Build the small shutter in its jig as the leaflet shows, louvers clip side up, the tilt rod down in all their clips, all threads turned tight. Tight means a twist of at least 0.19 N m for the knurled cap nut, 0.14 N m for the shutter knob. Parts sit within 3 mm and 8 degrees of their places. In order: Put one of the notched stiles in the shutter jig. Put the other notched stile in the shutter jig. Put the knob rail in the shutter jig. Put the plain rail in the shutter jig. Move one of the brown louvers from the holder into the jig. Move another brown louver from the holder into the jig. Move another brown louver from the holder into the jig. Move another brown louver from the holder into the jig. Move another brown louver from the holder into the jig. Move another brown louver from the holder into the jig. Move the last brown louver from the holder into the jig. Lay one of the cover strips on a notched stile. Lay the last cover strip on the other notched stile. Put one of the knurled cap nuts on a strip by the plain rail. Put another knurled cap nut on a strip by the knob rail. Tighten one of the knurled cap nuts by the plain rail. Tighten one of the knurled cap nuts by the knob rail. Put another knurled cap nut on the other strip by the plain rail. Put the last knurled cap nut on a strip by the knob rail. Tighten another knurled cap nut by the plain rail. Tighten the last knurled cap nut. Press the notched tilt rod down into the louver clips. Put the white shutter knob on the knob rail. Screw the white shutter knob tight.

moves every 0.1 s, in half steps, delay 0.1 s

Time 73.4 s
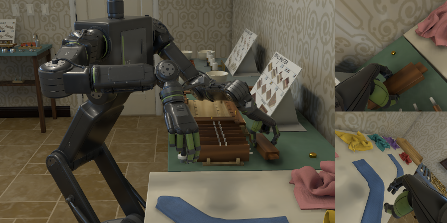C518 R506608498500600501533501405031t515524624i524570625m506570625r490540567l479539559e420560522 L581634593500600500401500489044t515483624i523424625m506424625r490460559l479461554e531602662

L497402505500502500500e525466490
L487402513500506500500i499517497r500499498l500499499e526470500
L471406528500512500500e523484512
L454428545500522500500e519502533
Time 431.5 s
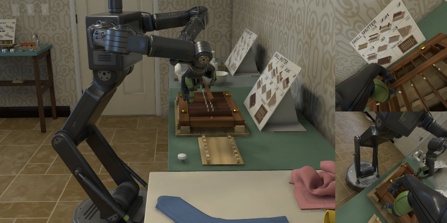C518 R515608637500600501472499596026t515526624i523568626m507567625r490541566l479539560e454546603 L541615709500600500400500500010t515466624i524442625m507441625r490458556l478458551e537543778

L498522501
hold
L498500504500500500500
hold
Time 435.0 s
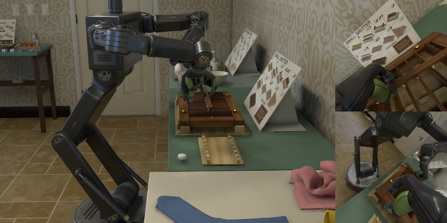C518 R515608638500600500472499596026t515526624i523568626m507567625r490541566l479539560e454546603 L542623708505600498400505501010t515466624i524442625m507441625r490458556l478458551e537547777

L500504503
L498502501
hold
hold
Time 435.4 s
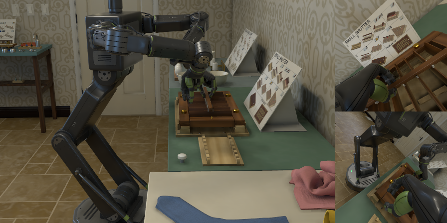C518 R515608638500600500472499596026t515526624i523568626m507567625r490541566l479539560e454546603 L542624708505600498400505501010t515466624i524442625m507441625r490458556l478458551e537548777

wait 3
L498500504
L499500506
L499502506
hold
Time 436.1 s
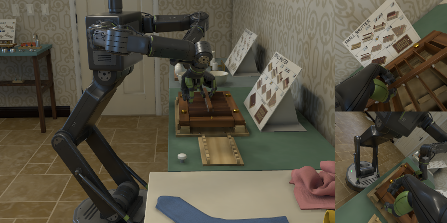C518 R515608638500600500472499596026t515526624i523568626m507567625r490541566l479539560e454546603 L542624709505600498400505501010t515466624i524442625m507441625r490458556l478458551e537548777

L499500498
L499500496
hold
L498500504
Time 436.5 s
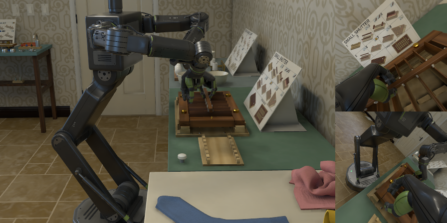C518 R515608638500600500472499596026t515526624i523568626m507567625r490541566l479539560e454546603 L542625708505600498400505501010t515466624i524442625m507441625r490458556l478458551e537548776

hold
L498502504
L498502501
L498502501
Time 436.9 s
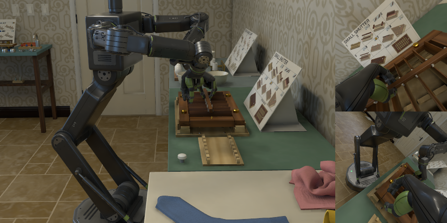C518 R515608638500600500472499596026t515526624i523568626m507567625r490541566l479539560e454546603 L542625708505600498400505501010t515466624i524442625m507441625r490458556l478458551e537549776

hold
L500500503
hold
hold
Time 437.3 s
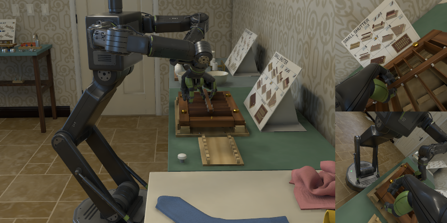C518 R515608638500600500472499596026t515526624i523568626m507567625r490541566l479539560e454546603 L542626708505600497400505501010t515466624i524442625m507442625r490458556l478458551e537549776

Lt501492498i499504499m499505498
Lt500497499i500501499m500502499
Lt500501500i500499500m500499500
Lt500503500i500497500m500497500
Lt500504500i500495500m500495500
hold
Li500497500m500496500r500501502l500501502
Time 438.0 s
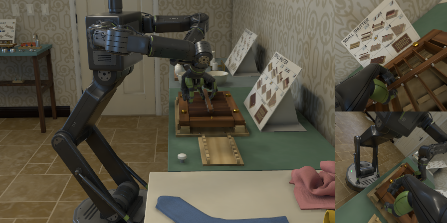C518 R516608638500600500472499596026t515526624i523568626m507567625r490541566l479539560e454546603 L542626708505600498400505501019t515471624i524437625m507437625r490458556l478458551e537549776

Lm500498500r500501504l500501503
L497496503l501502506
L498488501r500501506l501501504
L498476501l500500503e499480498
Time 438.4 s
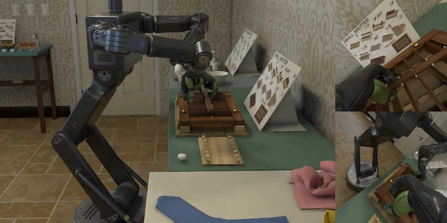C518 R515608638500600500472499596026t515526624i523568626m507567625r490541566l479539560e454546603 L541625708505600498400505501021t515471624i524436625m507435625r490459560l478460556e537549776

L498460501r500501505l500500502
L497448503501502502500r500500502
L500444503501500504500r500500502
L500448503501500504500l501500501
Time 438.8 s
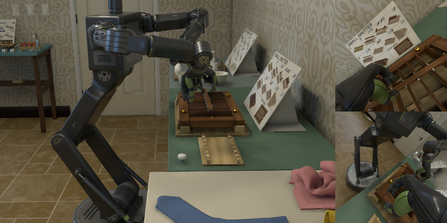C518 R515608638500600501472499596026t515526624i523568626m507567625r490541566l479539560e454547603 L541615708503600498400503501021t515471624i524435625m507435625r490460565l478460558e537542778

L500464503502500506500
L501480502503500507500
L500492500l500501501
hold
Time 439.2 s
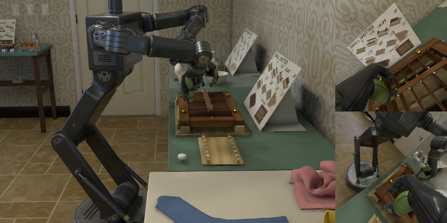C518 R515608638500600500472499596026t515526624i523568626m507567625r490541566l479539560e454547603 L542610708499600500400499501021t515471624i524435625m507435625r490460566l479461559e537540779

hold
hold
L498498504 B500498499
B498491495
B496482490
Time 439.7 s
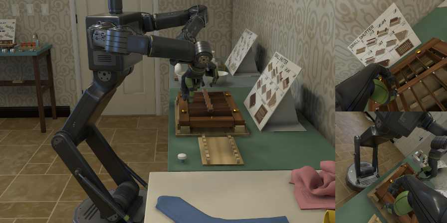C518 R515608637500600500472500596026t515526624i523568626m507567625r490541566l479539560e453547602 L541610708499600499400499502021t515471624i524435625m507435625r490460566l478461560e536539777

B494472485
B492463481
B491456477
B489451474
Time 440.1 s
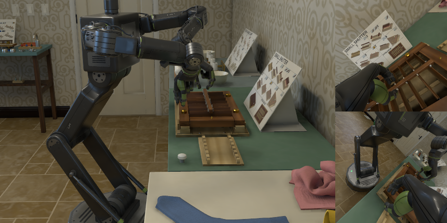C518 R506608624499600500476500597026t515526624i523568626m507567625r490541566l479539560e442547592 L535610694499600499400499506021t515471624i524435625m507435625r490460566l478461560e533539764

B488447472
B488445471
B487444470
B487444470
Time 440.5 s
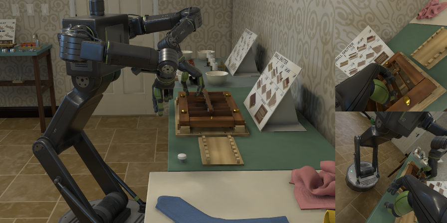C518 R481608594500600501485499599026t515526624i523568626m507567625r490541566l479539560e412547566 L517610660499600500401499515021t515471624i524435625m507435625r490460566l478461560e520539727

B488447472
B489451474
B491457477
B492464481
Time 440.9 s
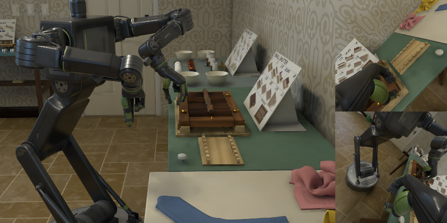C518 R460609572500600501493499600026t515526624i523568626m507567625r490541566l479539560e393546552 L500610635499600500403499523021t515471624i524435625m507435625r490460566l478461560e511539707

B494473485
B496481490
B498491495
hold
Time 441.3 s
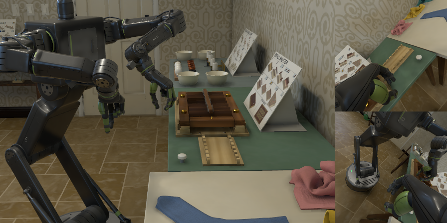C518 R445608559500600501498499600026t515526624i523568626m507567625r490541566l479539560e378546542 L489610621499600500404499528021t515471624i524435625m507435625r490460566l478461560e503540691

hold
hold
hold
hold
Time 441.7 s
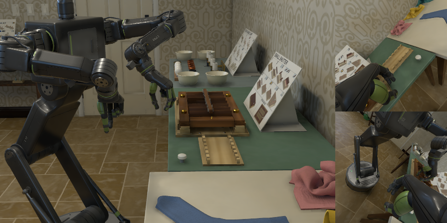C518 R446608560500600500498500600026t515526624i523568626m507567625r490541566l479539560e378547543 L490610621499600500404499528021t515471624i524435625m507435625r490460566l478461560e503540691

hold
hold
hold
L505498493500506500500t500503500i500497500m500498500
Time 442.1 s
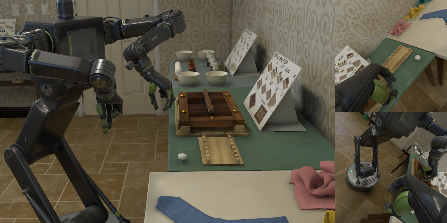C518 R445608559500600501498499600026t515526624i523568626m507567625r490541566l479539560e378547543 L489610621499600500404499528021t515471624i524435625m507435625r490460566l478461560e503540691

L510498477500514500500t500508500i500492500m500492500
R498498501 L516498456500524500500
L524498440499532498500
L532498428499540498500
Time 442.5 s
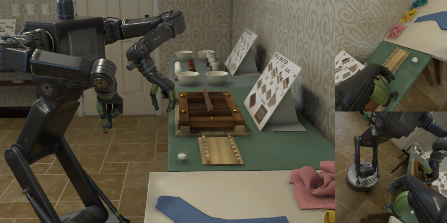C518 R446608560500600501498499600026t515526624i523568626m507567625r490541566l479539560e378547543 L491610615499600500407499537034t515477624i524429625m507428625r490460566l478461560e503540690

L536498420498546501500e495506484
L538498416498548501500
L535500418497546500500
L533514420497544500500
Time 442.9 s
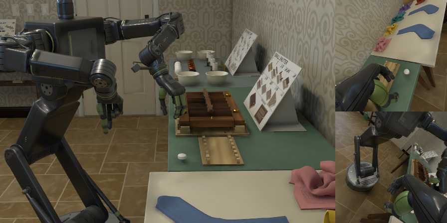C518 R446608559500600501498499600026t515526624i523568626m507567625r490541566l479539560e377547543 L500610595499600501427499569037t515479624i524428625m507427625r490460566l478461560e501543684

L531532427497540500500
L525556444497532500500e482552458
L516574466497522500500e482552468
L507576484497512500500
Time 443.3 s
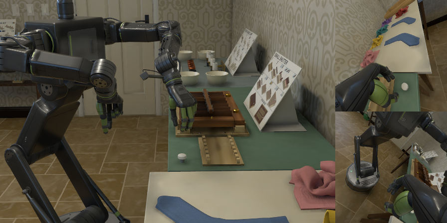C518 R446608559500600501498499600026t515526624i523568626m507567625r490541566l479539560e377547543 L506618582499600501447499585037t515479624i524428625m507427625r490460566l478461560e498550677

L502566496
L500550503499500498500
L498530504
L498512504
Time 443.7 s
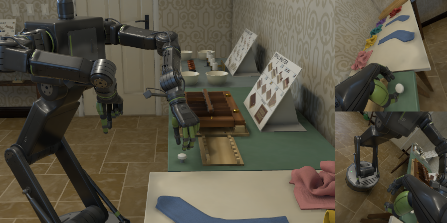C518 R446608559500600501498499600026t515526624i523568626m507567625r490541566l479539560e377546543 L507633579500600501451499587037t515479624i524428625m507427625r490460566l478461560e495561673

hold
L500498503
hold
hold
hold
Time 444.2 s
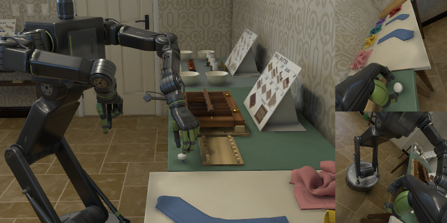C518 R446608559500600501498499600026t515526624i523568626m507567625r490541566l479539560e377547543 L507634579500600500451500587037t515479624i524428625m507427625r490460566l478461560e495561673

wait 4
L498496501
hold
hold
hold
L498498504
hold
hold
hold
L498502504
L498506504
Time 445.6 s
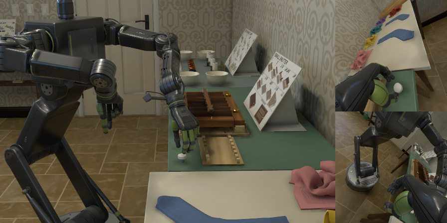C518 R446608559500600501498499600026t515526624i523568626m507567625r490541566l479539560e377547543 L507634579500600500451500587037t515479624i524428625m507427625r490460566l478461560e495561673

L498514504
L497520503
L497522503
L500520503
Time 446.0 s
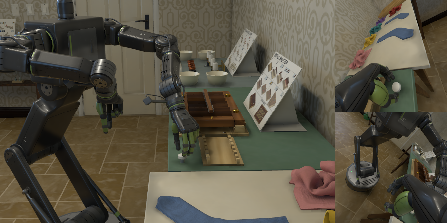C518 R446608559500600501498499600026t515526624i523568626m507567625r490541566l479539560e377547543 L507638579500600501451499587037t515479624i524428625m507427625r490460566l478461560e494564673

L500516503
L497510503
hold
L500498503
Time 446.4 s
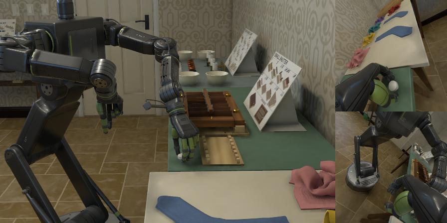C518 R446608559500600501498499600026t515526624i523568626m507567625r490541566l479539560e377547543 L507642579500600501451499587037t515479624i524428625m507427625r490460566l478461560e494566672

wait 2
Lt500495500i500505500m500505500
hold
Li500505500m500505500
Lt500496500i500505500m500506500
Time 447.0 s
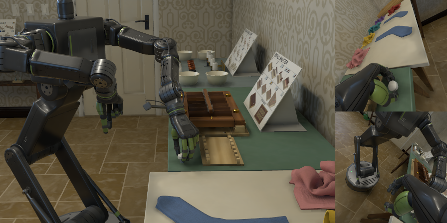C518 R446608559500600501498499600026t515526624i523568626m507567625r490541566l479539560e377547543 L507642579500600501451499587030t515476624i524431625m507431626r490460566l478461560e494566672

Li500505500m500505500
Lt500501500i500506500m500503500
Lt501496499i499502499m500502499r500500499
Lt501489498i499503499m500504498r500500497l501499498
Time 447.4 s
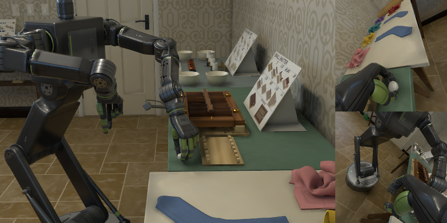C518 R446608559500600501498499600026t515526624i523568626m507567625r490541566l479539560e377547543 L507642579500600500451500587025t514476624i524436626m507435626r490460566l478461560e494566672

L500496503t502485497m500504498
L500484503t501490498r500500497l501499497
L500468503t501490497i499506498m499506498r500500497
L498446504r500500497l500500498e508462504
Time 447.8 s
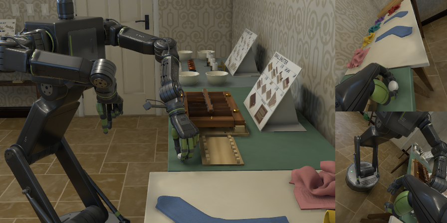C518 R446608559500600501498499600026t515526624i523568626m507567625r490541566l479539560e377547543 L507640579500600500451500587023t515473624i524435626m507435626r490460563l479460557e494564673

L499430506t501489497r500500497l500500498
L515422516500488500500t501488497r500500497l500500498
L531428532500472500500l500499498
L547452549500458500500t501487497i499507498m500506498r500499497l500499498
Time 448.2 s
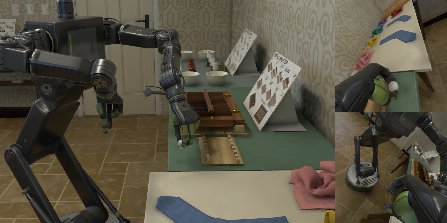C518 R446608559500600501498499600026t515526624i523568626m507567625r490541566l479539560e377546543 L509625581500600500445500584023t515473624i524436625m506435625r490460560l479460554e498554677

L559482560500450500500t501486496l500499498e515482529
L564498564500446500500m500507497l500499498e512492521
L562500561500446500500r500499499e508496517
L562496561500444500500e507496518
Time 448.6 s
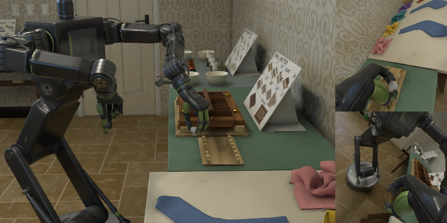C518 R446608560500600501498499600026t515526624i523568626m507567625r490541566l479539560e377547543 L520621592500600500421500561023t515473624i524436625m506435625r490459557l478459552e501551682

L561496564501444502500e506500513
L552498568503446500500r500499499e505500516
L543500573502446499500e506498513
L528498580500444500500
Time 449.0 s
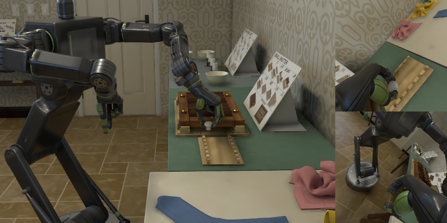C518 R446608559500600501498499600026t515526624i523568626m507567625r490541566l479539560e377546543 L535621608499600500402499518023t515473624i524436625m506436625r490458556l478458551e503550687

L515498586500444500500
L508498586500446500500
L506498587501446502500
L506498590501446502500e508498529
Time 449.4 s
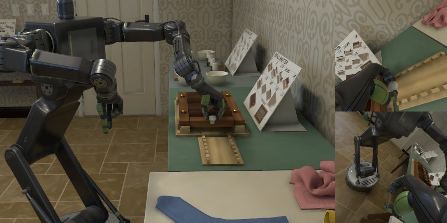C518 R446608559500600501498499600026t515526624i523568626m507567625r490541566l479539560e377547543 L538621624500600499402500481023t515473624i524436625m506436625r490458556l478458551e505550693

L505500589503446500500t500486497r499499500e507496531
L504498579501452502500e506500523
L503498567501458502500
L502498550500470500500
